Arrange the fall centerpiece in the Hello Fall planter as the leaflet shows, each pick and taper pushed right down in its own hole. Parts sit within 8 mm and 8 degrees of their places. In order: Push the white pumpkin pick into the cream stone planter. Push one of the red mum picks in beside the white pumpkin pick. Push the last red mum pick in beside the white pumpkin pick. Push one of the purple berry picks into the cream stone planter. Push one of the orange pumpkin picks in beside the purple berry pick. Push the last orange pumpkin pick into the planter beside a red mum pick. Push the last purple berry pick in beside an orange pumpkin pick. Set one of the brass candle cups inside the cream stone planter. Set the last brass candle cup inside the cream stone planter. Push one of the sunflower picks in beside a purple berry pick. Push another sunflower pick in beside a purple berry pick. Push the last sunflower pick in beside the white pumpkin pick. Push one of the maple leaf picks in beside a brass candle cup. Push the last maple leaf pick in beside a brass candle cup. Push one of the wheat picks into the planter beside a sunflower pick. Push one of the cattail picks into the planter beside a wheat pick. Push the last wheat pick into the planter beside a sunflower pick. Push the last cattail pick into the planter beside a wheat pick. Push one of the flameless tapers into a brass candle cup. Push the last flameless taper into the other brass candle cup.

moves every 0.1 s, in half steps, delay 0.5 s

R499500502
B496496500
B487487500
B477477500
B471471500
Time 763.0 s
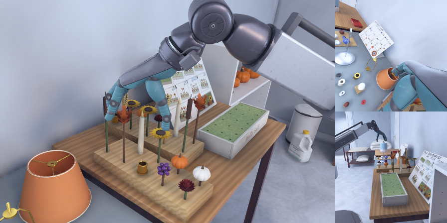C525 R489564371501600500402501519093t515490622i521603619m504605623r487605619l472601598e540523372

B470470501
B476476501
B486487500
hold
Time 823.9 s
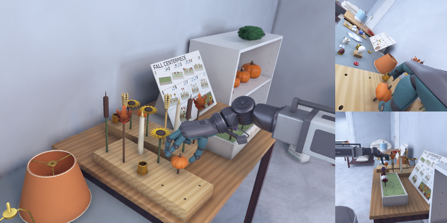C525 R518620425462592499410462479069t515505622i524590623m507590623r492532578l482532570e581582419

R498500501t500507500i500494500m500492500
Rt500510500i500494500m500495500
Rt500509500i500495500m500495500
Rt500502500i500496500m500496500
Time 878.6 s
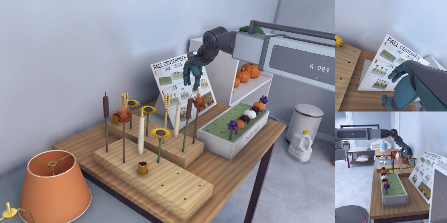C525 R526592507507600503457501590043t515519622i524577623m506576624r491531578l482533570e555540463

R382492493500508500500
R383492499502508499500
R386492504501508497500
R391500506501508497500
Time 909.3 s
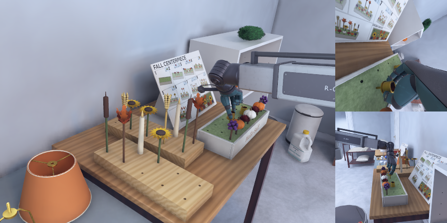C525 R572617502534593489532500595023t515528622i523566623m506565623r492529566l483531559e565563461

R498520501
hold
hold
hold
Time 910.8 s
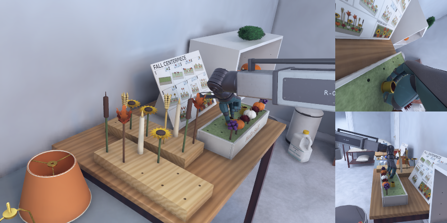C525 R572624502534593489532500595026t514527622i524568623m505567623r492529566l482531559e565569461

Rr500501503l501500505
Rr499501503l501501504
Rr499501503
Rr499501503l500501502
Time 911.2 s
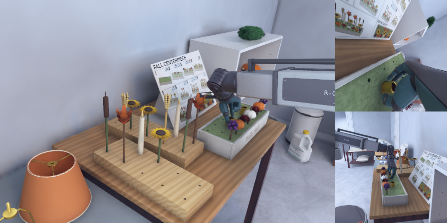C525 R572624502534593489532500595039t515521622i524575623m506575623r492529570l482531562e565569461

Rr500501503l501501502
hold
R500486500r500500501l501500501
R500462500
R498436501
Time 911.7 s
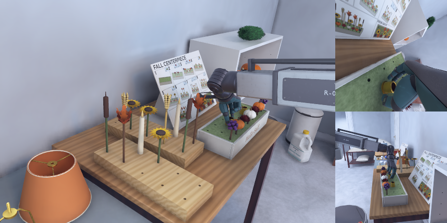C525 R572624502534593489532500595040t515520622i524575623m506575623r491531576l481532569e565569461

R497418499
R497412499
R499412498
R496420496
R485428488
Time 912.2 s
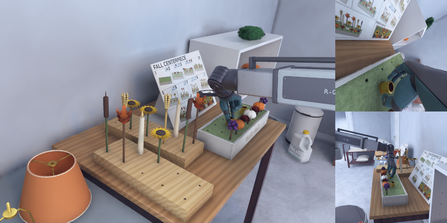C525 R572619502534594489532500595040t515520622i524575623m506575623r491532578l482532571e565563461

R466438472501500502500t500497500i500503500m500504500
R447446453501500506500t500493500i500507500m500507500
R434454437503500510500t500490500i500510500m500510500
R426460430504500512500t500489500i500510500m500510500
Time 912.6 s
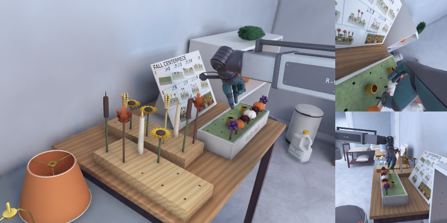C525 R572601502533594489532500595040t515520622i524575623m506575623r491531578l482532571e565548460

R421464428504500512500t500489500i500509500m500511500
R421464428502500513500t500489500i500510499m500511500
R420464426502500513500t500492500i500508499
R420464426501500511500
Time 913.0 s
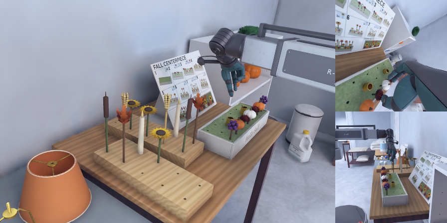C525 R564588494530595490531500595049t515516622i524580623m507580623r491531578l482532571e559538451

R421466428501500511500
R422466430502500513500
R421466428504500512500
R418464427504500512500
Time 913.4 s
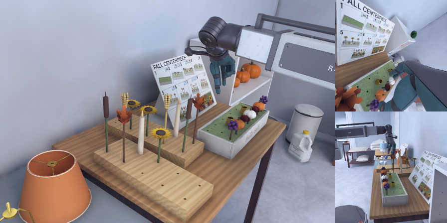C525 R550581481523597493531499595073t515503622i524591623m507592623r491531578l482532571e552533441

R419466429502500513500
R421466428502500513500
R424470431502500513500
R426478434502500513500
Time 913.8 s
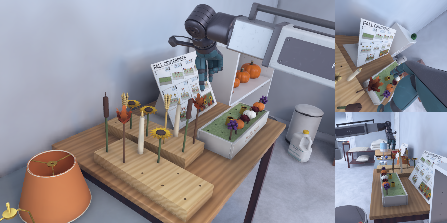C525 R531572464514599496531500595082t515499622i524596622m507596623r491531578l482532571e539524424

R439494446501500511500
R456514462
R474538480
R487562493
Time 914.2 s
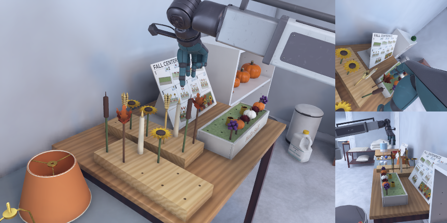C525 R517566450507600498531499595082t515499622i524596622m507596623r491531578l482532571e531519414

R497580499
R499586503
R499590503
R499590503
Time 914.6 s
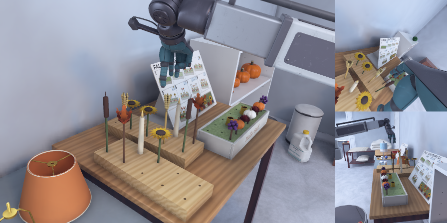C525 R503565438501600500532500595082t515499622i524596622m507596623r491531578l482532571e521520403

R500578500
R500562500
R498542501
R499518503
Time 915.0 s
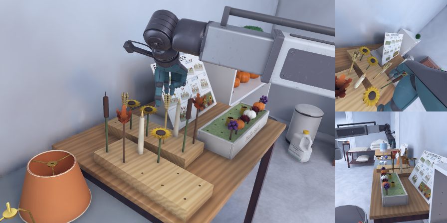C525 R502580437501600499531500595082t515499622i524596622m507596623r491531578l482532571e521531403

hold
hold
hold
hold
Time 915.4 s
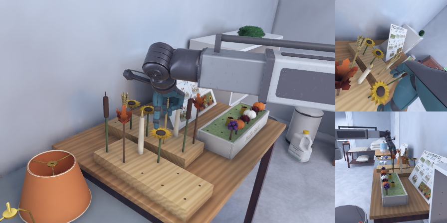C525 R503596437500600500532500595082t515499622i524596622m507596623r491531578l482532571e521545403

R498524501
R500546500t500502500i500498501m500499500
R500550500t500501500i500499500m499500500
R498540501t500503500i500499500m500499500r500499498l501500498
R498524501t500501500i500499500r499500500l501500500
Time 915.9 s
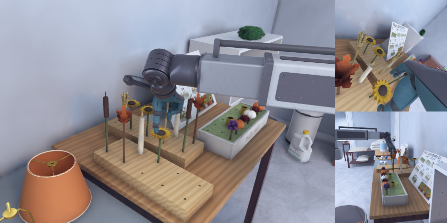C525 R503599437500600499532500595082t515499622i524596622m507596623r491531578l482532571e521546403

Ri500499500r499500500
Rt500501500i500498501m500498500r500500501
Ri500492501m500499500
Rt500504500i500489501m500496500
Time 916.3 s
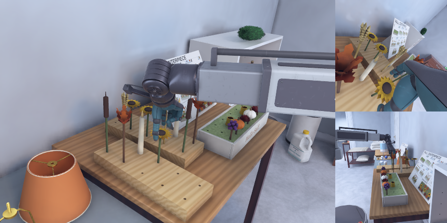C525 R503607437500600500532500595080t515500622i524594622m506595623r491531578l482532571e521554403

Rt500507500i500492501m500493500
Rt500508500i500498500m500490500
Rt500498500m500489500r500500499
Rt500501500m500501500
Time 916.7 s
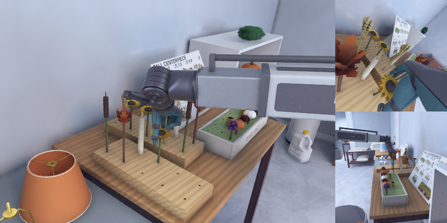C525 R503609437500600499532500595077t515502622i524592622m506594623r491531579l482532570e521555403

Rt500502500i500497500r500499497l501500498
Rt500506500i500497500m500502499r500499496
Rl501500497
Rt500503500m500498500r500499497
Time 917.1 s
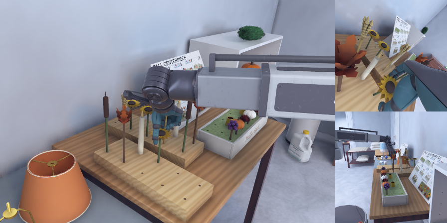C525 R503609437500600499532500595066t515505622i524587623m506585623r491531579l482532570e521555403

Rr500500497
R499496503l501500499
R499474503
R500450500
